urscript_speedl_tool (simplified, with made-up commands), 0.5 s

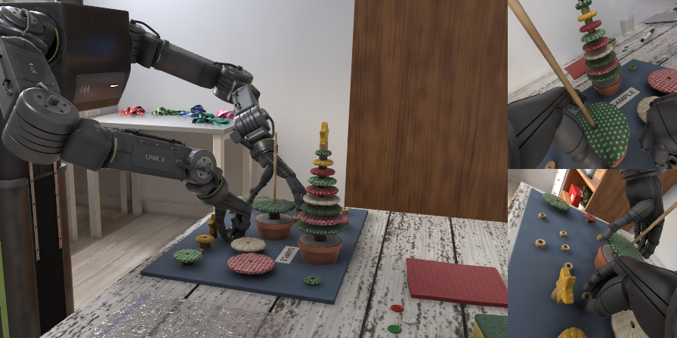R -45 386 1080, -4 99 12, 84 -3 53, 9, tips 13 27 105, 20 49 106, 5 50 106, -9 34 55, -18 33 49. L 49 328 1117, -16 94 -30, -89 0 46, 81, tips 13 19 98, 17 -98 99, 3 -99 100, -10 -99 97, -24 -95 81. Base. Camera 409, 0 22 98, 100 -1 0

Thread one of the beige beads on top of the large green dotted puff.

right: speedl(in_tool([0.013, -0.022, -0.104, 0.00, 0.00, 0.00]), a=5)
right: rq_move(255)
right: set_thumb([0.000, 0.002, -0.001])
right: set_index([-0.001, -0.002, -0.002])
right: set_middle([0.000, -0.003, 0.000])
right: set_ring([0.000, 0.000, -0.005])
right: set_little([0.001, 0.001, -0.005])
left: speedl(in_tool([-0.062, 0.043, -0.077, -0.02, -0.09, 0.15]), a=5)
left: rq_move(0)
left: set_thumb([0.000, 0.000, 0.000])
left: set_index([0.000, 0.000, 0.000])
left: set_middle([0.000, 0.000, 0.000])
left: set_ring([0.000, 0.000, 0.000])
left: set_little([0.000, 0.000, 0.000])
set_base([0.000, 0.000, 0.000])
